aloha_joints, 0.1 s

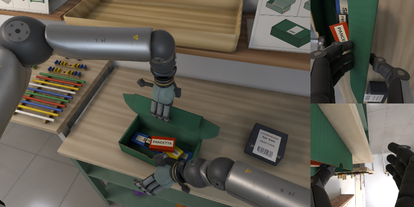R joints 97 42 -120 124 -22 1 -15, 416 21 68, 0 71 -70, -100 0 -1, 92, tips 0 -56 145, 23 54 147, 0 54 147, -23 54 147. L joints 119 7 -118 78 -71 31 -21, 600 39 190, 4 -1 -100, 100 -1 4, 24, tips 0 18 144, 23 -23 146, 0 -23 146, -23 -23 146. Torso joints 694. Base. Camera 179 -173 763, 57 35 -75, 46 -88 -6
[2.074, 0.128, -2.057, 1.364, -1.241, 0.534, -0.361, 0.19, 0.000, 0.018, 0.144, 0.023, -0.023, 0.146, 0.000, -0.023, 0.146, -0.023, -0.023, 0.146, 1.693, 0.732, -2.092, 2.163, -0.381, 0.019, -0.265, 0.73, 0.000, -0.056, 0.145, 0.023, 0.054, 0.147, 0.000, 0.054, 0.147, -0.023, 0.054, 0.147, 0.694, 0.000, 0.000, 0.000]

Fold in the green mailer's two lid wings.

[2.078, 0.136, -2.052, 1.380, -1.242, 0.530, -0.354, 0.16, 0.000, 0.017, 0.144, 0.023, -0.022, 0.146, 0.000, -0.022, 0.146, -0.023, -0.021, 0.146, 1.693, 0.732, -2.092, 2.165, -0.382, 0.020, -0.264, 0.70, 0.000, -0.052, 0.145, 0.023, 0.054, 0.147, 0.000, 0.054, 0.146, -0.023, 0.055, 0.147, 0.694, 0.000, 0.000, 0.000]
